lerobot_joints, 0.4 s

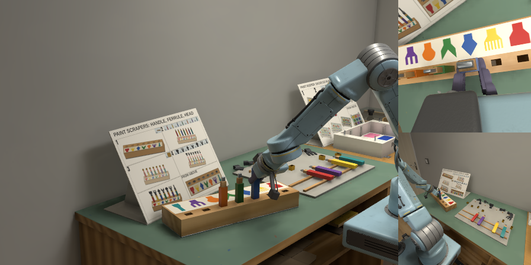R joints -90 38 -41 117 -55 31 108, 416 348 970, 68 -19 -70, -27 -96 0, 21. Torso joints 519. Base. Camera -519 1579 1526, 66 -70 -26, -73 -69 0
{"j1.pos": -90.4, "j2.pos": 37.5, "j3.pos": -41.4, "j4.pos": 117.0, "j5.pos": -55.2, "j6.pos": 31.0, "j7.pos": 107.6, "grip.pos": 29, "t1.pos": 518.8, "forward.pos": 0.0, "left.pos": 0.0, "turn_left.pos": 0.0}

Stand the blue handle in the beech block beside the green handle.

{"j1.pos": -90.6, "j2.pos": 41.1, "j3.pos": -42.0, "j4.pos": 117.8, "j5.pos": -55.2, "j6.pos": 27.1, "j7.pos": 111.9, "grip.pos": 0, "t1.pos": 518.8, "forward.pos": 0.1, "left.pos": 0.2, "turn_left.pos": 0.0}
